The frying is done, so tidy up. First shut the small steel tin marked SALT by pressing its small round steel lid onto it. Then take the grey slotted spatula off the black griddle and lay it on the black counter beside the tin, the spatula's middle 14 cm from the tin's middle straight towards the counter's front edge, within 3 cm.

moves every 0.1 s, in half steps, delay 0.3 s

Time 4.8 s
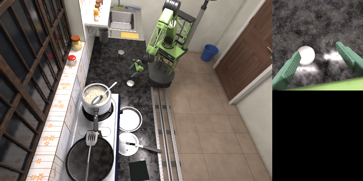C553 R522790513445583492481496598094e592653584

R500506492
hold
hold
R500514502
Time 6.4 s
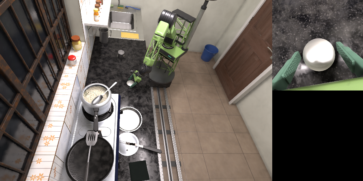C553 R522810503448585491482499598094e587665572

hold
hold
hold
hold
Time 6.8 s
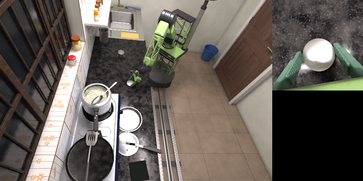C553 R522810503448585490482500598078e587665572

hold
R496478511
R491456525
R488430543
R485422556
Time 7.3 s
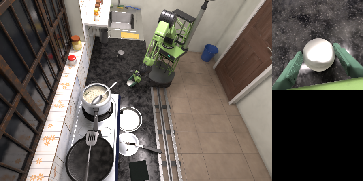C553 R522810503448585491482500598078e587665572

R481422580
R478436596
R477458610
R478476616
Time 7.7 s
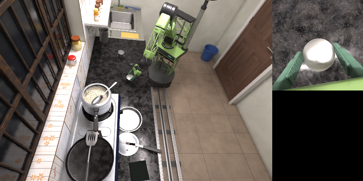C553 R519795514448585490482500598078e588655583

R478488620
R480492620
R480494620
R480496620
